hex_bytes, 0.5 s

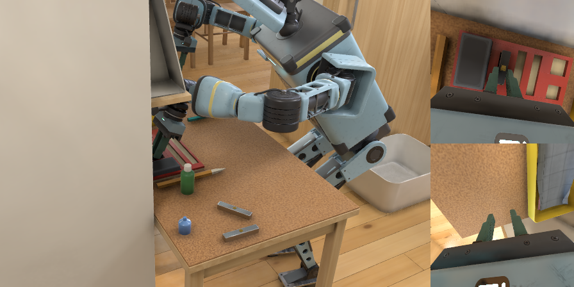R -122 667 1711, -21 98 -3, -85 -20 -48, 35. L -145 764 1263, -39 90 -20, -47 0 88, 17. Base. Camera 796, 2 50 87, 100 -4 0

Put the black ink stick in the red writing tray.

800800800800800800AFA7F180B7CA800800800E1E800800800
